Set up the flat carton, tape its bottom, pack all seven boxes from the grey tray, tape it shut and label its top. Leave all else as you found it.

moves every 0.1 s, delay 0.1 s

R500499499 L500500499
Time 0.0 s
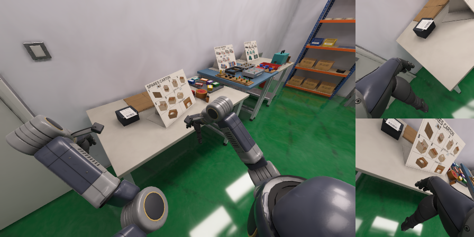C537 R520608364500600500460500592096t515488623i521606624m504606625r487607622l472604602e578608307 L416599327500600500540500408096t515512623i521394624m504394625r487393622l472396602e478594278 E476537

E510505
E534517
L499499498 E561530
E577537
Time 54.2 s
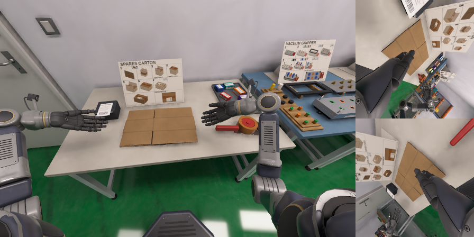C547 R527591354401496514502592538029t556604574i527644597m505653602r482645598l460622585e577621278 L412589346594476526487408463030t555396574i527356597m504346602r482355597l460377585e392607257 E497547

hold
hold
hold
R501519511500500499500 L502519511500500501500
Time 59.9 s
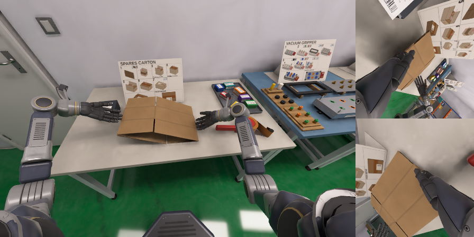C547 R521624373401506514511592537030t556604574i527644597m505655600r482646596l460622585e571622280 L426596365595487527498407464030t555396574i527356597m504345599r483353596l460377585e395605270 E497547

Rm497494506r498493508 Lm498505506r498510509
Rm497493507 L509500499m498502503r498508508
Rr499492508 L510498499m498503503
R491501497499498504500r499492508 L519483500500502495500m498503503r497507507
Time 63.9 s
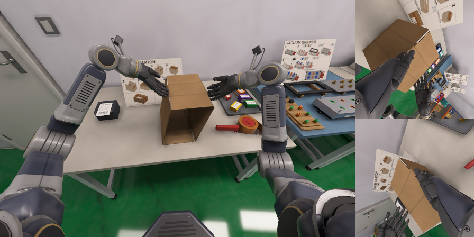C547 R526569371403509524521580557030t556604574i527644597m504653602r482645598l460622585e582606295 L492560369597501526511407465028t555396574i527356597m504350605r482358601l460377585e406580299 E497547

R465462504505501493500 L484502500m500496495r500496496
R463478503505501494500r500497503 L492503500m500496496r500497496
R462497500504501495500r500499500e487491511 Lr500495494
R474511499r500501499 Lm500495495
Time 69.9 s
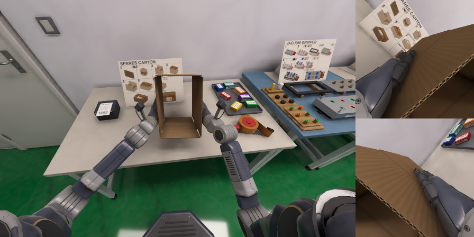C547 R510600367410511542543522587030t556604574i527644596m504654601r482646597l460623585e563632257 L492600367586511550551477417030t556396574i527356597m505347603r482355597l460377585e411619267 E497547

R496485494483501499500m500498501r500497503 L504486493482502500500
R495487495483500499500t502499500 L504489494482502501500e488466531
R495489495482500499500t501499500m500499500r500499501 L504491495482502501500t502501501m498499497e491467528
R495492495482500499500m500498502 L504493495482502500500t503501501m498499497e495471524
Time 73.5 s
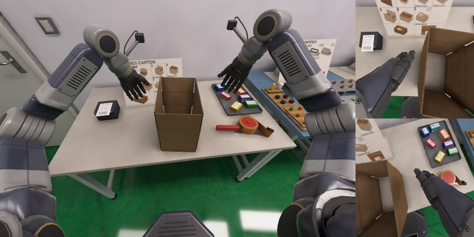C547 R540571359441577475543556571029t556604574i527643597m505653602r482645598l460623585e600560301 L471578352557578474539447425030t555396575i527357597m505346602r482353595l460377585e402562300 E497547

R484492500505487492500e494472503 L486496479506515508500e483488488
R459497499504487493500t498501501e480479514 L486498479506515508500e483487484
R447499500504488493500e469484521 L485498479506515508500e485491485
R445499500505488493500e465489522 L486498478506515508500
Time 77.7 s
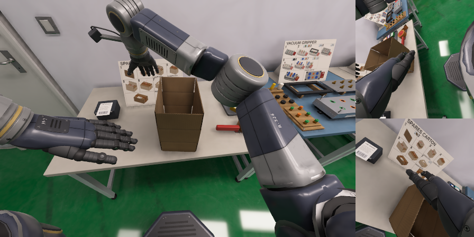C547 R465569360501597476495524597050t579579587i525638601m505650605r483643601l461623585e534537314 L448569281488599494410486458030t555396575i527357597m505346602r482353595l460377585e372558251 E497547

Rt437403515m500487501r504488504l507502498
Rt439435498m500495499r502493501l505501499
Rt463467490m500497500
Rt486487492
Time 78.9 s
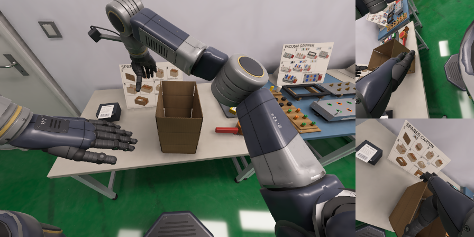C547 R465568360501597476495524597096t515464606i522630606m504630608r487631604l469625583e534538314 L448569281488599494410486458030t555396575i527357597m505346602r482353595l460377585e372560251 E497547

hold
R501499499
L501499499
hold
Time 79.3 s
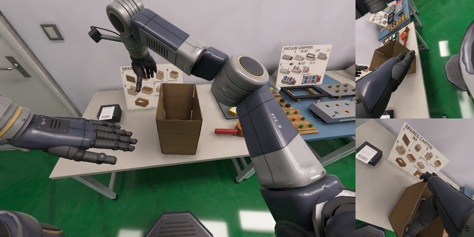C547 R465569360501597476495524597096t515464606i522630606m504630608r487631604l469625583e534537314 L448569281488599494410486458030t555396575i527357597m505346602r482353595l460377585e372559251 E497547

hold
B501498500
B505491498
B512478495
B520465492
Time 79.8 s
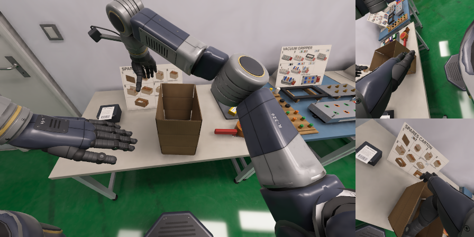C547 R465568360501597476495524597096t515464606i522630606m504630608r487631604l469625583e535537315 L448569282488599495410487458030t555396575i527357597m505346602r482353595l460377585e374559252 E497547

B525456489
B527452488
B527452488
B524456490
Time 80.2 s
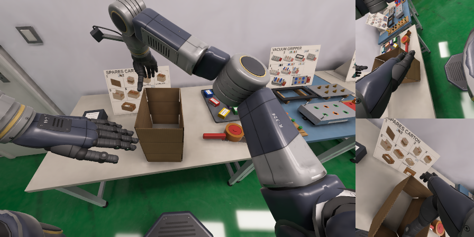C547 R466569361501597476495524597096t515464606i522630606m504630608r487631604l469625583e535537314 L449569282487599494410486458030t555396575i527357597m505346602r482353595l460377585e372558251 E497547

B519465492
B512478495
B505491497
hold
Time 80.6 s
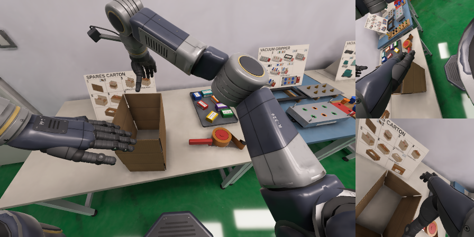C547 R465568360500597476495524597096t515464606i522630606m504630608r487631604l469625583e532537313 L447569281487599494410486458030t555396575i527357597m505346602r482353595l460377585e371559250 E497547

hold
hold
hold
hold
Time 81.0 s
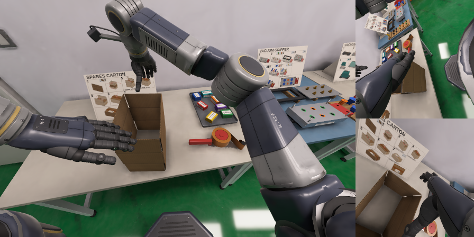C547 R465568360501597476495524597096t515464606i522630606m504630608r487631604l469625583e535537315 L448569281488599495410487458030t555396575i527357597m505346602r482353595l460377585e373559251 E497547

hold
hold
hold
hold
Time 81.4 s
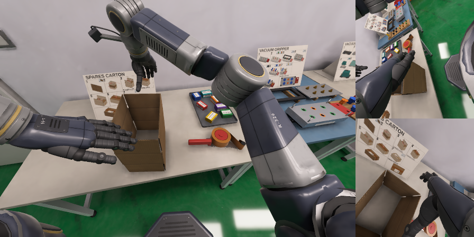C547 R465568360501597476495524597096t515464606i522630606m504630608r487631604l469625583e534537314 L448569281487599494410486458030t555396575i527357597m505346602r482353595l460377585e372559251 E497547

R502522498 L502522499
R502545497 L504544499
R501553500498500500500 L506553503e504543489
R501547501496500500500 L507549507e506538491
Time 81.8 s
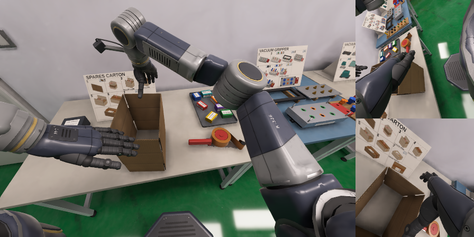C547 R465578360501597476495524597096t515464606i522630606m504630608r487631604l469625583e537542317 L448579281487599494410486458030t555396575i527357597m505346602r482353595l460377585e373567250 E497547

R501533495495500500500 L506536512e506528498
R501518488495500500500 L504522518
R502507483495500500500 L502512524
R503502481495500500500 L500507527l500500501
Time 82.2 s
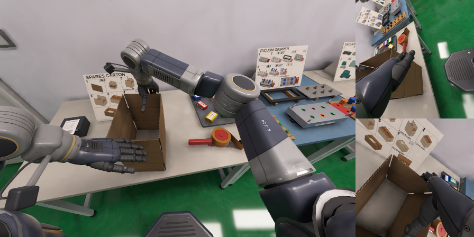C547 R465593358501595469495531595096t515464606i522630606m504630608r487631604l469625583e538550318 L450595287487599494410486458030t555396575i527357597m505346602r482353595l460377585e375579248 E497547

R503501481494500499500e502499500 L500507527
R502504480493499499500i499498502 L499510527l497501501
R501507480493499499500 L499514525l496500499
R502512481493500500500i499495504m500496502 L499517522r499502502
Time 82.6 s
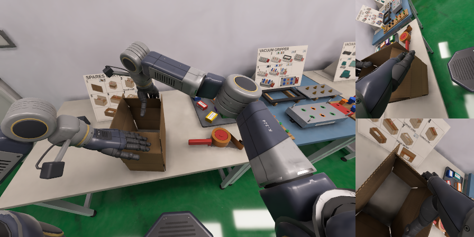C547 R466594351502593462495538592096t515464606i522633604m504634606r487631604l469625583e539551318 L450599299488599494410486459030t555396575i527357597m505346602r483353595l463377585e377581254 E497547

R502518483494500500500i499494505m500495503 L499521518r497502502l496500499e504506504
R502522485i499494505m500494503 L499520514r496502502l498501500
R502522489499500500500i499495504m500494504 L491505507m499503503r495503502l500501501
R502519492503500500500 L482487501m498503503r496503503l502500501
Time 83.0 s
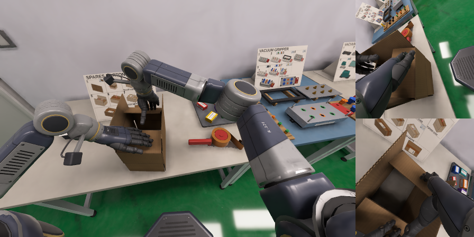C547 R466600344502591458495542590096t515464606i521630607m504633606r487631604l469625583e541555319 L449607307488599495410487459030t555396575i527357597m506346601r485353595l458377585e378585256 E497547

R501515493506500500500m500494504 L475471497m496502502r496503503
R501512494509500500500i500502498e506501501 L471464496500499500500m497499498r497503503l501500500e496488497
R501514495511501500500i501503497m500494504 L472472507503501494500m499498498r497503503e497497489
R502517496511501501500m500494504 L474485519507503488500m501499498r500500501e501509485
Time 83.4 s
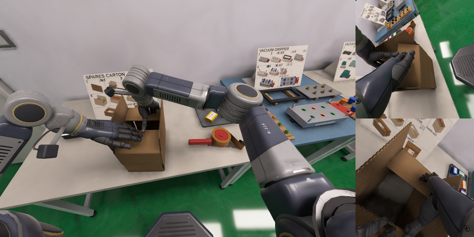C547 R466606342502595468495532595096t515463606i520627609m504631607r487631604l469625583e544557319 L439597307489599496410488459029t555396575i527357597m504348603r481356598l460377585e376582252 E497547

R502519497512500501500 L474492526509504485500m501500500r502498499
R502521497513500500500 L475494527509503485500
R501520498513500500500t500501501m499498502 L476494528509503485500
R501520497512500501500m499499501 L475495528509504485500
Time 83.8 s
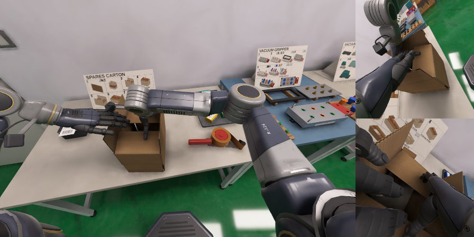C547 R466612342501599488495512599096t515463605i521629607m504627610r487631604l469625583e546558320 L429593318510599507408512463030t555396575i527357597m504347602r482355598l460377585e378589248 E497547

R501519497508500501500m499500500 L468501528506506488500e503503513
R502516497m500501500 L463509526502507492500e500493519
R502512498 L467519522500507495500
R501509499500500500500 L478526516499505497500
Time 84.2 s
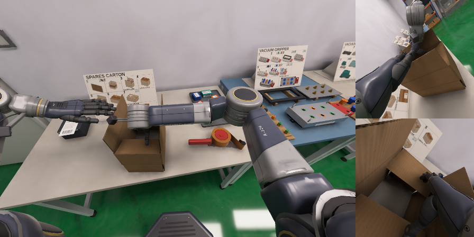C547 R466618342500600500495500600096t515463606i521629607m504630608r487631604l469625583e546561320 L415594331529595514409532472030t555396575i527357597m504347602r482355598l460377585e380591254 E497547

R501502499t501501502 L499524509499503499500
R502495499 L518518503
R502494500 L526515501
R501496500t501501501 L527517500e506512497
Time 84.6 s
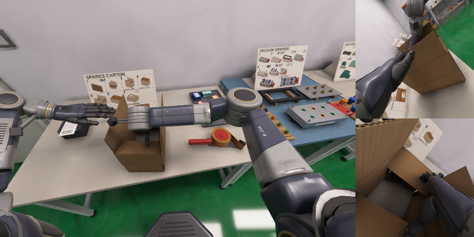C547 R466618342500600500495500600096t515464607i521629607m504629609r487631604l469625583e547561319 L413603335534593511409535477031t555396575i527357597m505344598r482355598l460377585e383593258 E497547

R500497500m501502499 L525522500m500504505
R500495499t502500500 L521526500m500508511
R502486500 L516526500499500503500
R505476500t503499499m501502499e503485500 L511521500m501510514
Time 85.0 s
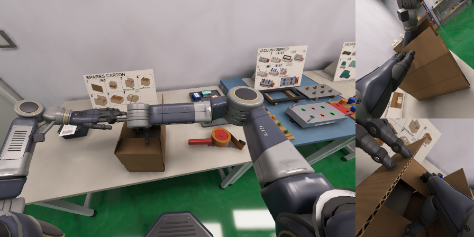C547 R466616342500600500495500600096t514464607i521629607m504629609r487631604l469625583e547560320 L423611336535593512410537477034t555396575i526356596m503339591r482355598l460377585e386600256 E497547

R506468500m501502499e506481500 L507517499
R507463501t501500499e505480499 L504515499m502511513
R509462501500500502500t499500499m499500500 L503515499m502511513
R512463501500500505500m499499500 L502517499m502512514
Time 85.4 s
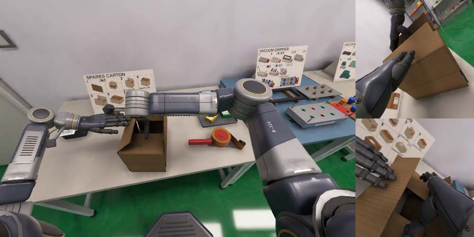C547 R468603342500600500495500600096t517464606i521629607m505631608r487631604l469625583e549553320 L426618336536592513410538477034t555396575i526355594m503341594r482355598l460377585e388604255 E497547

R515463502500500508500t499500500 L501518499i501503504
R520467502499500511500e533493497 L501518499m502513514
R533480503499500513500e550504494 L500514499i501504506m502514515r501499499
R544496504499500513500e560517489 Li500505507m502515515
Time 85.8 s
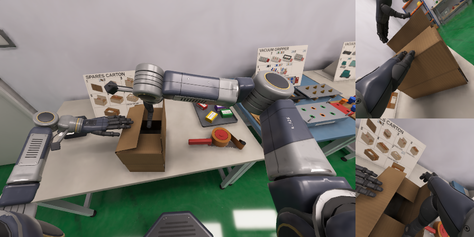C547 R474588343488599500495500600096t515464606i521629607m504630608r487631604l469625583e560548319 L426623336536592513410538477034t555396575i527354593m504343597r482354596l460377585e390606255 E497547

R536517503499500509500e547526489 Li500504505
R517531501500500505500e525526493 Li500504505m501514513r500500499
R491528499e497515502 Lm501514513r500501500
R473517498e477506509 Li500504504m501514513r500501501
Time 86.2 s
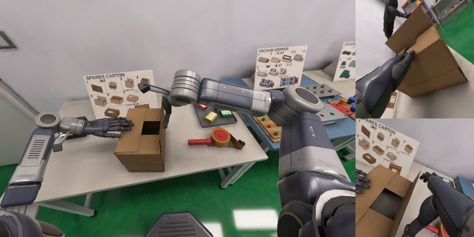C547 R486593345474597499495500600096t515464606i521629607m504630608r487631604l469625583e578558315 L425624336536593513410538477031t555396575i527356596m505347601r483354596l460377585e389606254 E497547

R465513498e468504510 Lm501515514e499499502
R466516497e467505509
R470523497499499498500 Li500504503m502514513e497496500
R476529498499499496500i504497503
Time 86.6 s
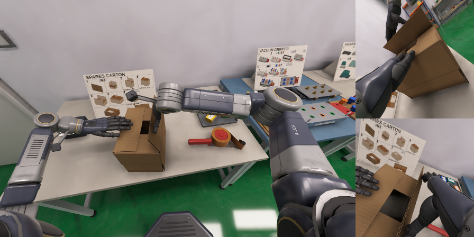C547 R475599345474597500496499600096t514463606i518632604m504630608r487631604l469625583e567559319 L425623337536592513411539477029t555396575i526357598m504348603r483355597l460377585e390606255 E497547

R485532498499499495500i504496504 Li501503502
R494531498499499495500i504496504 L502506499i501504504m502512512
R499524499499499496500t500501501 L504501499i501504504m502512512
R501517500i499500500m501498503 L507496499i501503504m503511511
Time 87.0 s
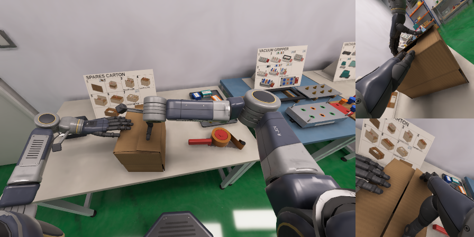C547 R468611344480598500495499600096t516463606i522629608m504632606r487631604l469625583e558563320 L426623337537592513411539477029t555396575i527358597m504348603r483355597l460377585e390606255 E497547

R501512499498500499500i498501499 L519495500499501503500i501503503
L532498502499501500500i500499500m503507506
Rt500501502i499501499m500495505 L543503503499501497500i499496497m502504503e510510504
Rr500499501 L547507502499500496500i499496496m501502501e513512503
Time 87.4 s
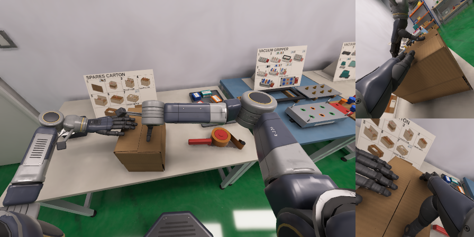C547 R467612345482598502496498600096t515463605i521629608m504634605r487632604l469625583e557564320 L433621337537592513411539477024t555396575i527361601m505354610r483355597l460377585e391607256 E497547

Rm500493506 L534513501499500497500m501501501e512512500
Rt499502502r500498501 L515517500500500499500m500502502
Rm500492506 L505514500t502501501i500499499m500503503
Rm500491506 Lt502501501m500503503
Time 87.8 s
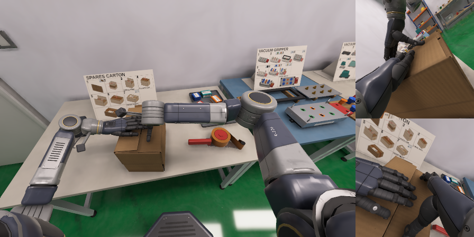C547 R467612345482598502496498600096t515463606i521630607m504634606r487631604l469625583e557564320 L446625338544589513414546477028t555396573i526357597m506349605r483355597l460377585e396612256 E497547

Rm501490507r501499501 L502507501499501503500m500503504
R500512499 Lt500500501m500503504
Rt501502503m501489507 L502507501m500503504
R500508499497499499500t501505505i500496503m501488508r500495504l501496505 Lt499501502m500503503
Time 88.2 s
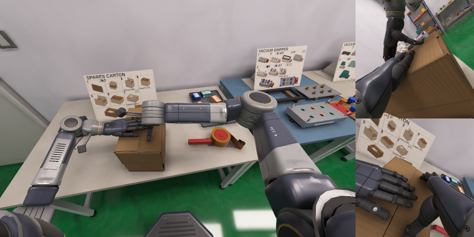C547 R467612345482598502496497600096t514463605i521630607m504634606r488631604l469625583e557564321 L446625338544589513414546477029t556396573i526356597m505347603r483355597l460377585e396613256 E497547

R501489499497500497500t501512510i500488510m500483512r500488510l503490511 Lt500501502m500504504
R505469499498501496500t500513510m500484511l502490511e496480501 Lt500501502m500503503
R521463500499501493500t500510507i500488509m500486509r500489509l501489510e507473500 Le501499500
R538469501500500490500t500506504i500487508m500489508r500488508l500489509e520474497
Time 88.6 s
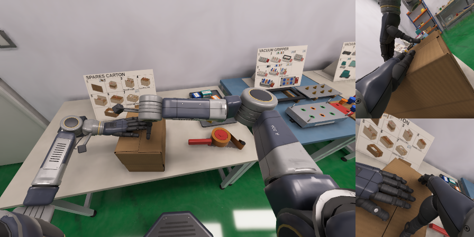C547 R469607344486599500496499600096t515472614i521620615m504620617r488621613l471617592e556560320 L447626337544589512414546477030t557396574i526356596m505347602r483355597l460377585e396613255 E497547

R548480502500500492500i500487507m500489507r500488507l501489508e533484495 Lt499500501i501501501m500504504e499501501
R552488504499500496500t500504502i500487506m500488504r500487504l501490506e544492491 Lt501501502
R554494505499500500500t500504502i500488503m500487501r500487502l501489506 Li501502502r499501501
R555499504500500503500t500507504i500491501m500488500r500488500l500493504
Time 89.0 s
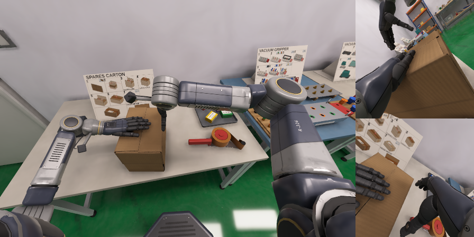C547 R488596345496600500496500600096t515479618i521605624m504606625r488607621l472604603e570552318 L447625337544589512414546477030t556396574i527356596m505346602r483354597l460377585e396612255 E497547

R555501504500500505500t500508504i500488500m500487500r500488500l500497502e560512473 Lt499501502m499504504r500501501
R555503505499500506500t500510504i500489500m500487500r500488500l500495502e557514467
R553508504499500506500t500512502i500488500m500488500r500488500l500490503e552518462
R550516504500500505500t500509501i500488500m500488500r500488500e545524460 Lt499500501i500502502
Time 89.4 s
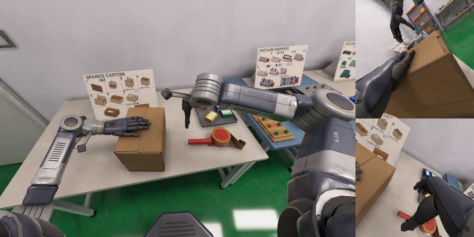C547 R511597347489599500496500600086t515488623i521590625m504589625r488590622l472596607e595557306 L447625337544589512414546478030t556396575i527356596m505347602r483355597l460377585e396612255 E497547

R541529504500501505500t500512500i500490500m500495500r500494500l500491501e535530462 Lm498504504
R531540503500501505500t500514500i500495500m500495500r500495500l500494500e525533465
R519548502500500505500t500514500i500497500m500497500r500497500l500495500e516535470 Li500502502m499504505r500501501
R512552501500500506500t500513500l500495500e509537473 Li500502503m499505505
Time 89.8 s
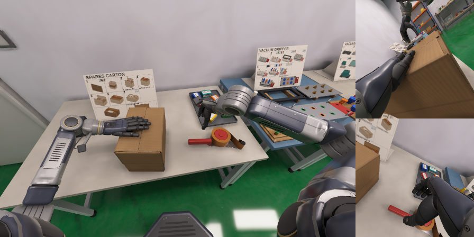C547 R529608349481598500497500600060t515504624i521578625m504579625r488580622l472584609e611569289 L447625337544589512414546478030t556396574i527357596m504347602r482355597l460377585e396612256 E497547

R508553501500500506500t500507500i500495499m500498500e504535476 Lm499504505
R506550501500500505500t501517498i500490498m500494499
R503531500t500501500i500499500m500499500
R501510499t500499501i500504501m500501501 Li500502502
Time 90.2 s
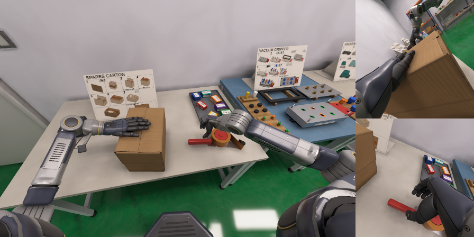C547 R533631349473596499496500600041t515518624i521572624m504575625r488577622l472579609e613584279 L447625337544589512414546478030t556396574i527356597m504347602r482355597l460377585e396612256 E497547

Rt499495501m500503501
hold
hold
hold
R499500501
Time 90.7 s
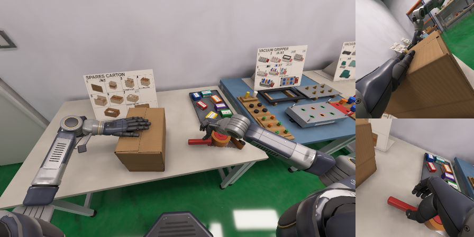C547 R533634349473596500497500600044t515517624i521576625m504576626r488577622l472579609e613586277 L447625337544589512414546478030t555396574i526356597m504347602r482355597l460377585e396612256 E497547

R499500502 Li501502502
hold
hold
Li501502503r501501502
Lm500504504
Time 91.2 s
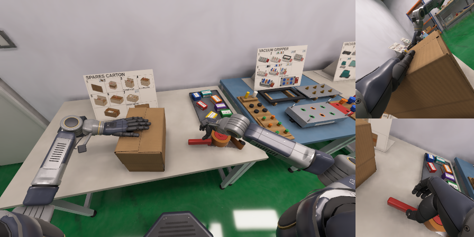C547 R533634350473596499497500600044t515517624i521576625m504576626r488577622l472579609e613586278 L447625337544589512414546478030t555396574i527356596m504347602r482355597l460377585e396612256 E497547

R500509500
R500526499 Lr500501501
R500535499e495517493 Li500503503
R499534499e495515495 Lm499504504r500500499
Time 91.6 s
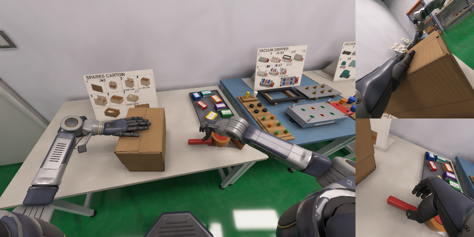C547 R533639350473596499497500600044t515517624i521576625m504576626r488577622l472579609e612589277 L447625337544589512414546478030t556396574i527356597m505347602r482355598l460377585e396612256 E497547

R499527500
R499520500 Li500502502r500501501
R500512499 Lr500501501
R500505499
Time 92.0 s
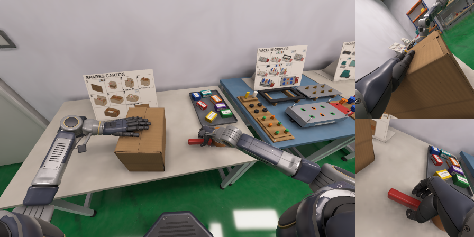C547 R533651350473596499497500600044t515517624i521576625m504576626r488577622l472579609e610595275 L447625337544589512414546478030t556396574i527356597m504347602r482355597l460377585e396612256 E497547

R500501500
Li501503502
hold
Rt500506500i500495500m500495500r500495500l500494500
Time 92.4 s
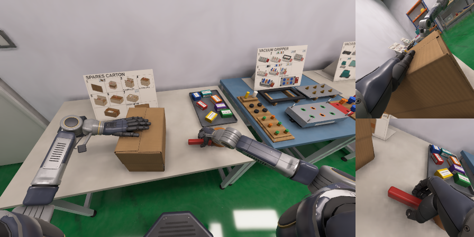C547 R533652349473596500497500600044t515517624i521576625m504576626r488577622l472579609e610596274 L447625337544589512414546478030t556396574i527357596m504347602r482355597l460377585e396612256 E497547

Lt499501501i500503503
Ri500495500m500495500r500495500l500494500 Li500502503m500504505r500501501
Rt500504500i500495500m500494500r500495500l500495500 Lt500501501i500503504
Rt500504500i500495500m500495500r500495500l500495500 Lt499501501i500503503r500501502
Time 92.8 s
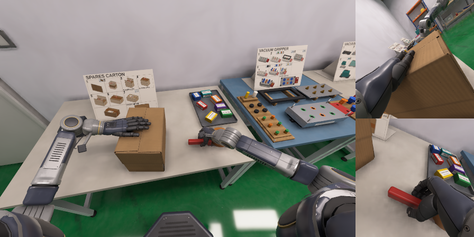C547 R533652349473596499497500600033t515523624i521571625m504571626r488572622l472573609e609596274 L447625337544589512414546478029t554396574i527357596m505347602r483355597l460377585e396612256 E497547

Rt500504500i500495500m500494500r500495500l500495500 Li500503504
Rt500504500i500495500m500494500r500495500l500495500 Lt500501501m499504504
Rt500504500i500495500m500494500r500495500l500495500 Lt503501501i499503504r500500501
Rt500505500i500494500m500494500r500495500l500495500 Lt503501501i499502503m498504504r499500500
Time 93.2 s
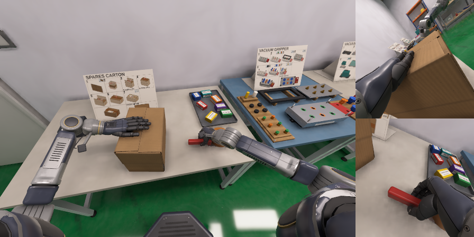C547 R533652349473596499497500600023t515527624i521565626m504564626r488566622l472567609e609596274 L447625337544589512414546478029t552396574i527357597m505347602r483355598l460377585e396612256 E497547

Rt500499500i500494500m500499500r500495500l500495500
Rt500506499i500497499m500497499r500493500l500495500 Lr500501501
Rt502520494i500492497m500495497 Lr500500499
Rt504532488i499487494m500492496r500497499 Li499504504r500501501
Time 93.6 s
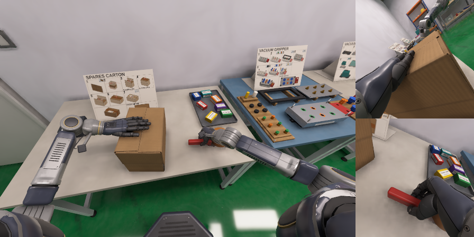C547 R533652350473596500496499600019t515526625i521560626m504561626r488560622l472561609e610596274 L447625337544589512414546478030t554396575i527356597m504347602r482355598l460377585e396612256 E497547

Rt504535485i499485494m500492496r500495498l500499500 Lr500500499
R494492499499501505500i499484494m501490497r500494498 Li500503503m499503504
R482477499499501512500m501490496l500498500 Lt501500500i500502502
R479466499500500517500t503533486i500482493r501494498e503496497 Lm499503503r500499498
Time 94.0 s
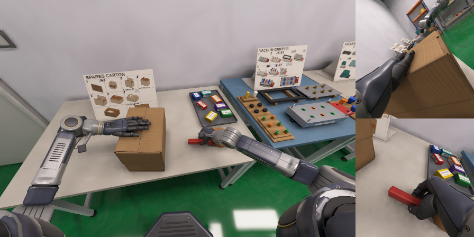C547 R532651349470595499497500600016t515530624i520561625m504561625r487560622l472560609e610595274 L447625337544589512414546478029t554396575i527357597m504347602r482356599l460377585e396612256 E497547

R486463499500500519500t502531487e508491493 Lt501501500i500502502r500499498
R497464500499500519500i500479492m500489495r501494498l501498499e511490488 Lt501501501i500502502r500499498
R503466500499500519500e512490485 Lr500499497
R509468500500500518500t499530488e513488482 Lt501501501r500499496
